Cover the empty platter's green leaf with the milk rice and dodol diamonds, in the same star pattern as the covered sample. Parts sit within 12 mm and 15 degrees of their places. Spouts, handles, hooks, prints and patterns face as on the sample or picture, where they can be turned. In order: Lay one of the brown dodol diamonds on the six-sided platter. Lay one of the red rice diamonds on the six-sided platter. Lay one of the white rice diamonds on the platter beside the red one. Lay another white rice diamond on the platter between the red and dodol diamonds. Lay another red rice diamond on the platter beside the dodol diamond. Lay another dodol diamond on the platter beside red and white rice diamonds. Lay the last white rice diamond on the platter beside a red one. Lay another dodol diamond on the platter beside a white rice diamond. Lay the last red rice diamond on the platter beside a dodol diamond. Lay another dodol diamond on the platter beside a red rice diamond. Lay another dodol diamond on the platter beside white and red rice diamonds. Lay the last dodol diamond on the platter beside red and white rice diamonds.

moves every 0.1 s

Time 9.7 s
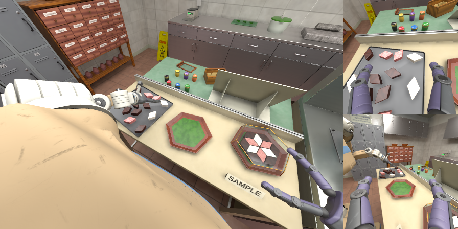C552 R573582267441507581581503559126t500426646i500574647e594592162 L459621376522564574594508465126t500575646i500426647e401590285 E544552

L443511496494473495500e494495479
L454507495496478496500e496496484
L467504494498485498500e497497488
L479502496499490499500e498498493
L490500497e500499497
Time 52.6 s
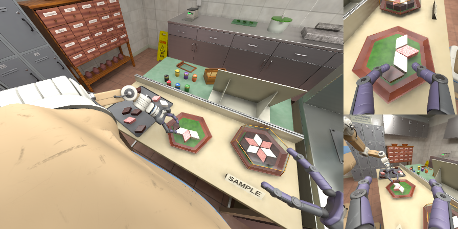C552 R573582267441507581581503559126t500426646i500574647e593592162 L503640337571569486481500402050t500533646i500467647e406578321 E544552

L449495507500482499500
L449499507500481499500
L448500508500481500500
L447500508500481500500e475490452
L446500509501480500500e483501443
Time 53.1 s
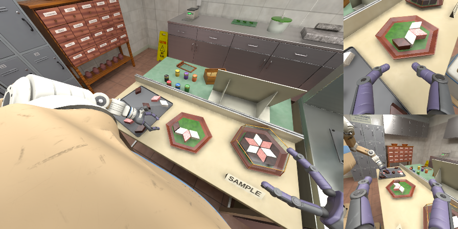C552 R573582267441507581581503559126t500426646i500574647e594592162 L476639341572568510515499401050t500533646i500467647e387566301 E544552

L445500509501480500500e492510439
L446501508500480501500e500514441
L447501507500480501500e507516447
L446501507500480500500e512517454
L449501507500481500500e515517464
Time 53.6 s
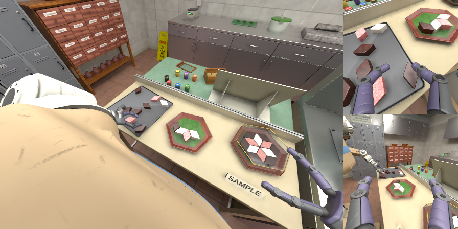C552 R573582267441507581581503559126t500426646i500574647e594592162 L447639347564568536549500413050t500533646i500467647e388573273 E544552

L454501507500483500500e516517473
L460501505500485500500e512511481
L471500504500489501500e505504489
L480499502500493501500
L491499501500496500500
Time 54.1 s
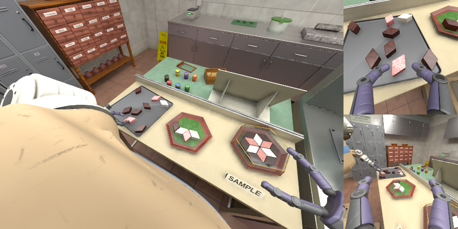C552 R573582267441507581581503559126t500426646i500574647e594592162 L428639351554568550568500427050t500533646i500467647e392577264 E544552

L497499500
hold
hold
L504504503
L508510507
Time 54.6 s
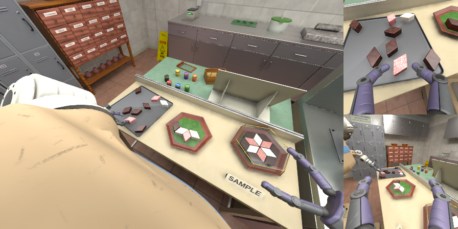C552 R573582267441507581581503558126t500426646i500574647e594592162 L428641352553568551569500428050t500533646i500467647e393578264 E544552

L510516509500499500500
L510519509
L507517505
L502513501
L500506499
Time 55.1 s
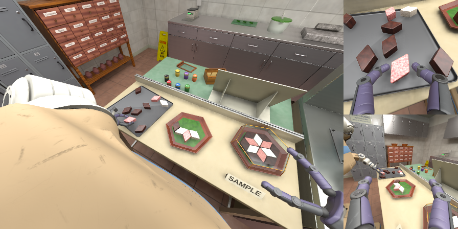C552 R573582267441507581581503558126t500426646i500574647e594592162 L431650355553568551570500428050t500533646i500467647e396583268 E544552

hold
L499499499
Lt500495500i500505500
hold
L500499499t500494500i500506500
Lt500494500i500506500
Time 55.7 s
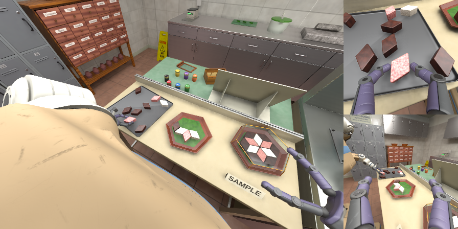C552 R573582267441507581581503558126t500426646i500574647e594592162 L431650355552568551570500428040t500528646i500471647e396584268 E544552

Lt500494500i500506500
Lt500497499i500504499
Lt500495498i500509497
hold
Lt500493498i500510497
Li500509498
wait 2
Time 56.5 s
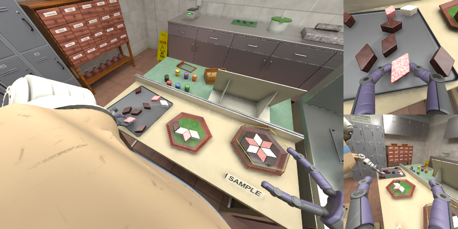C552 R573582267441507581581503559126t500426646i500574647e594592162 L431651355552568551570500429035t500526646i500474646e396584268 E544552

hold
hold
L499498500
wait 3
L500491499
L501483499
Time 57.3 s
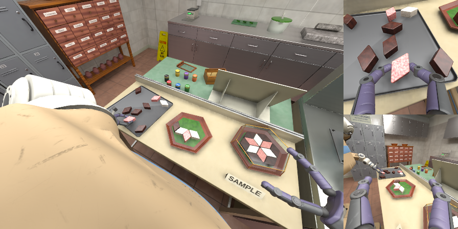C552 R573582267441507581581503558126t500426646i500574647e594592162 L431648355552568551570500429035t500526646i500474646e396583268 E544552

L505476499500501500500
L511473499501504500500
L524477499500509500500
L537486499500513500500
L545493499500516500500
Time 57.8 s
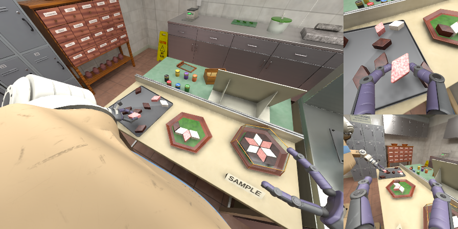C552 R573582267441507581581503558126t500426646i500574647e594592162 L444638355559569543558500419035t500526646i500474646e393581271 E544552

L547497499500517499500
L548498498500518499500
L548499498500518500500
L549500498500518500500
L549500498500518500500
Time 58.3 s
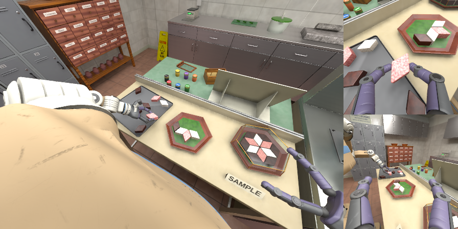C552 R573582267442507581581503558126t500426646i500574647e594592162 L471639354570569521528500404035t500526646i500474646e396584290 E544552

L548499498500518500500
L548499498500518499500
L549499498500518499500
L548499498500517500500
L549499498500518500500
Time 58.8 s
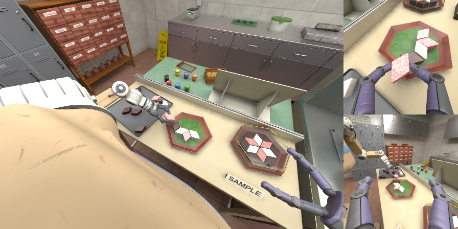C552 R573582267442507581581503558126t500426646i500574647e594592162 L498639352573569496495500400035t500526646i500474646e409587313 E544552

L548499499500518500500
L542498499500515500500
L537497498500513499500
L527498498500509499500e527493520
L518498499501506500500
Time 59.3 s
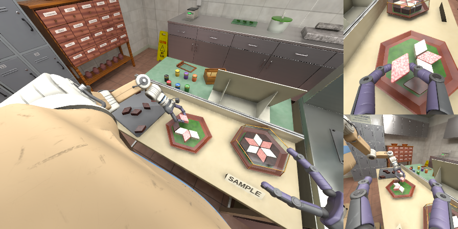C552 R573582267442507581581503558126t500426646i500574647e593592161 L517640351570568479471500404035t500526646i500474646e429586329 E544552

L508498499501503500500
L502498498500501500500
hold
hold
L499504500
L499510499
